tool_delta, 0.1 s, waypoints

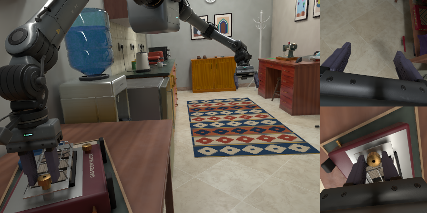R -274 254 440, 0 100 0, -99 0 -14, 35. L 460 238 1223, -10 67 -73, -99 3 16, 94. Base. Camera 378, -2 25 97, 100 8 0

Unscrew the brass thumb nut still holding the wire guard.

R500500499500500499482 L500500500 B500500500
